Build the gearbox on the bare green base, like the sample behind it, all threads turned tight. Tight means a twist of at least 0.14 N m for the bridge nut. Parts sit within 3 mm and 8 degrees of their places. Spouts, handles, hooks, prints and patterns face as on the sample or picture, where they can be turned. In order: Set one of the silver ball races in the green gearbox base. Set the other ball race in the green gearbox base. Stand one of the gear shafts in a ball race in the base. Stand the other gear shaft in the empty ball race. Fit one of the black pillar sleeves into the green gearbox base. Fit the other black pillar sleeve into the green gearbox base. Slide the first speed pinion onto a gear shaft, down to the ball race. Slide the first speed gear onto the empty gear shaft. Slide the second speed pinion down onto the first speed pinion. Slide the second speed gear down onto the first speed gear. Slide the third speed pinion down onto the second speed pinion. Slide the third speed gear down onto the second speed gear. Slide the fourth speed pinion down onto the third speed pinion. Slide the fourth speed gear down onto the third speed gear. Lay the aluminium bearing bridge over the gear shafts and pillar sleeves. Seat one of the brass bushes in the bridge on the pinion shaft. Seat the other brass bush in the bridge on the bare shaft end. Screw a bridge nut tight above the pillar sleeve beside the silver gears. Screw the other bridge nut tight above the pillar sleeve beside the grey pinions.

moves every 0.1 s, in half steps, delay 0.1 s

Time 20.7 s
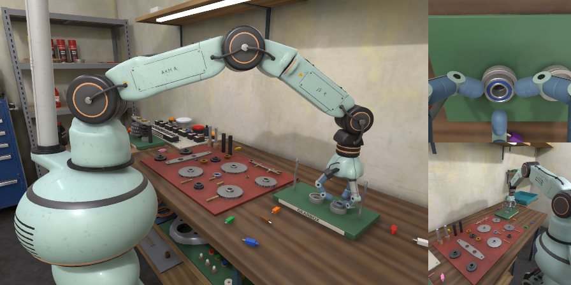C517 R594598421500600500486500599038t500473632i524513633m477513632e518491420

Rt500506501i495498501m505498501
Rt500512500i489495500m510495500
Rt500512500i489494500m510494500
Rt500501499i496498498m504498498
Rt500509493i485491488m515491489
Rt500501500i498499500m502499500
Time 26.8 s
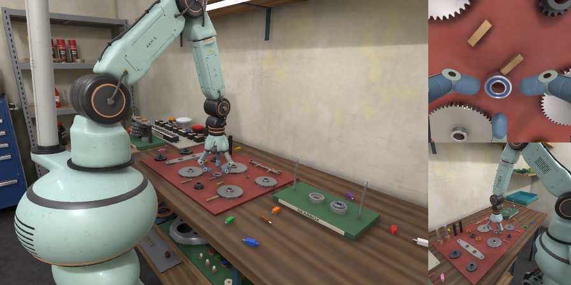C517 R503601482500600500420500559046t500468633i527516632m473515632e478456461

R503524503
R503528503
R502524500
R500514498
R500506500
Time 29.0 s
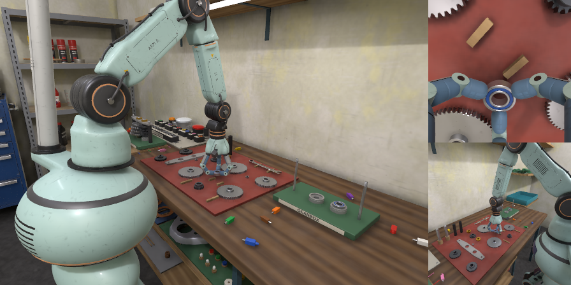C517 R504600482500600500421500561029t500477631i520511632m480511631e479456460

R550436470500518502500
R568442457498522500500
R579444453498524500500
R581446452500522500500
R581448452500522498500
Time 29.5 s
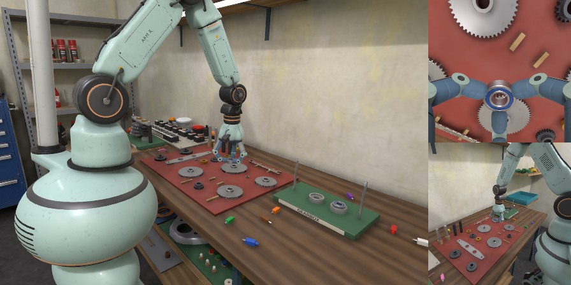C517 R522584471499600500434499575029t500477631i520511632m480511631e479449447

R583446450500524498500
R583448450498524500500
R581450450498524500500
R583456450500524500500
R587464449500524498500
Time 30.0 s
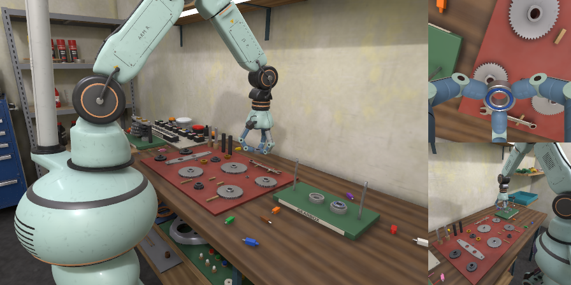C517 R543571459499600500451499587029t500477631i520511632m480511631e484448438

R592476445500524498500
R592488445500522500500
R592496445500522500500
R594502445498524499500
R590512446498524499500
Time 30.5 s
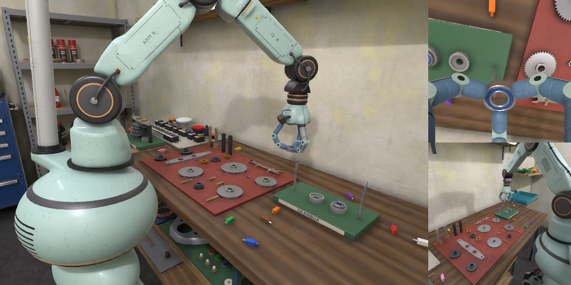C517 R568566444499600501472499596029t500477631i520511632m480511631e497458431

R583528450500522498500
R554560469500514498500
R524588488
R505592497
R500576500
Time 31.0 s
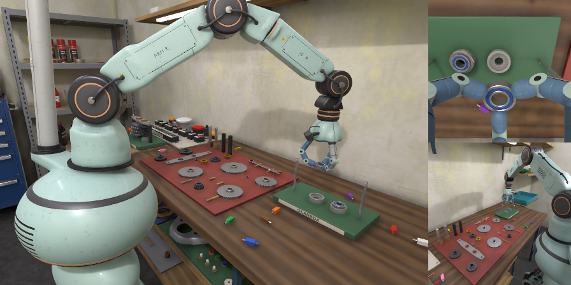C517 R583582435499600500485500599029t500477631i520511632m480511631e510475428

R498558500
R498540500
R500520502
hold
hold
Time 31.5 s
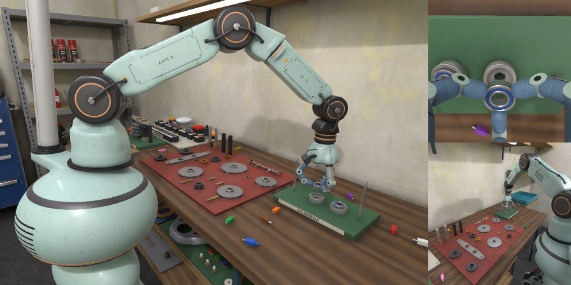C517 R583593435500600500485500599029t500477631i520511632m480511631e512480428

hold
R498516499
R498532499
R500534500
R500526500
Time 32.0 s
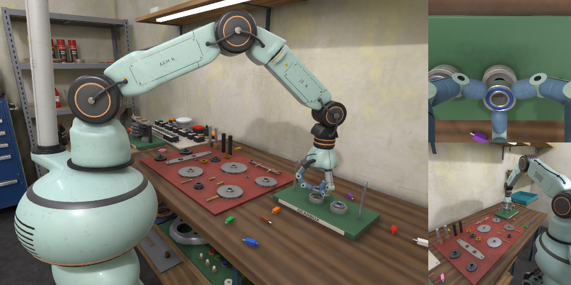C517 R583599435500600500485500599029t500477631i520511632m480511631e514483428

R500520500
R498518500
R500510500
hold
hold
R500498500
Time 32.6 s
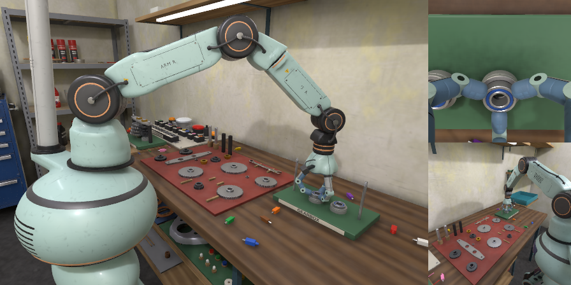C517 R583601435500600500485500599029t500477631i520511631m480511631e514484429

R498490500
R500490500
hold
R500502500
R500508500
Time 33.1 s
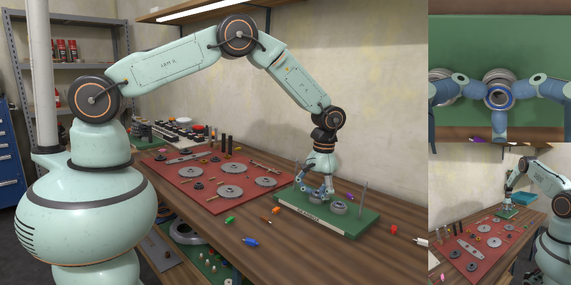C517 R583600435500600500485500599029t500477631i520511632m480511632e514484428

R500510500
R498512500
R498512500
hold
hold
R499502502494500499500
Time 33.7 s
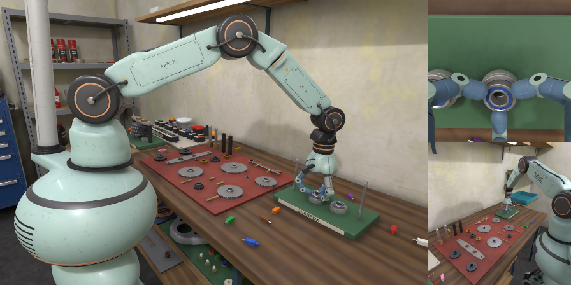C517 R583601435500600500485500599029t500477631i520511632m480511632e514484429

R499496502485500499500
R500494502483500498500
R500496502483502498500
R500500502489500498500
R500506502496500499500
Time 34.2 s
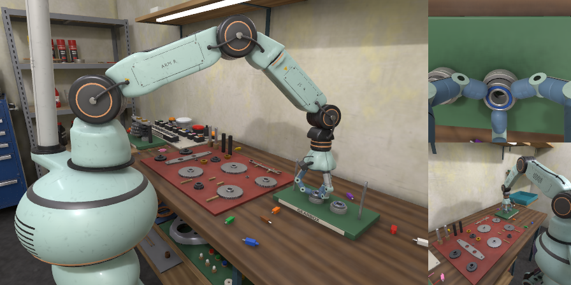C517 R583600435501599487485513598029t500477632i520510632m480511632e513484433

R500510498
R500514498
hold
Rt500507497i487495493m511494494
hold
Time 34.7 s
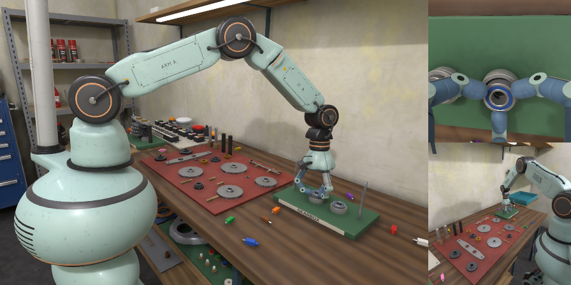C517 R583601435502599487485514598029t500477631i520510632m480511631e514484433

hold
R500502500499500502500
R500494500495500503500
R500494500492500502500
R500496500494500501500
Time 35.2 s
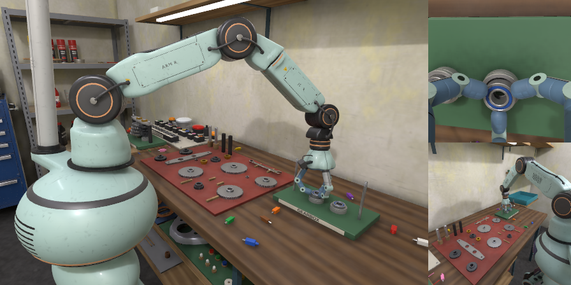C517 R583600435501599483485517597029t500477632i519511632m480511632e513485434

R500502500496500501500
R500508500
R500510500
R500512500
R500512500
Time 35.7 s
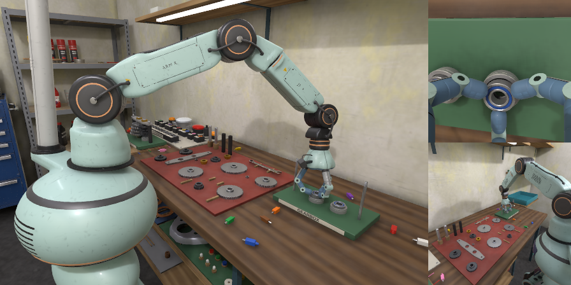C517 R583601435501598482485518597029t500477631i520511632m480510631e514486435

R500512500500500502500
hold
hold
R500502500
R500494500
hold
